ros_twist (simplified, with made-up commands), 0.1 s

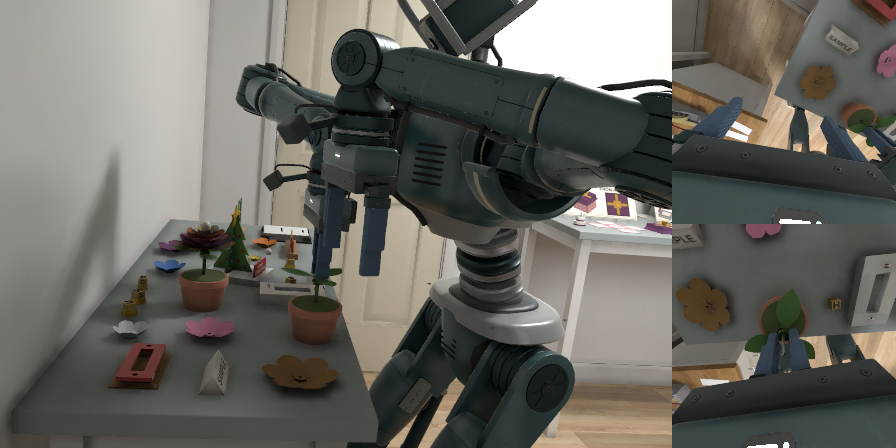R 297 65 114, 1 0 -100, -4 -100 0, 15. L 339 304 207, 0 1 -100, 4 -100 -1, 110. Base. Camera 564 918 367, -31 -93 -20, -95 30 9

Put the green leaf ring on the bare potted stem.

right_twist: {linear: {x: 0.000, y: 0.000, z: 0.000}, angular: {x: 0.00, y: 0.00, z: 0.00}}
right_gripper: {position: 0.014}
left_twist: {linear: {x: 0.000, y: 0.000, z: 0.000}, angular: {x: 0.00, y: 0.00, z: 0.00}}
left_gripper: {position: 0.110}
cmd_vel: {linear: {x: 0.000, y: 0.000}, angular: {z: 0.00}}
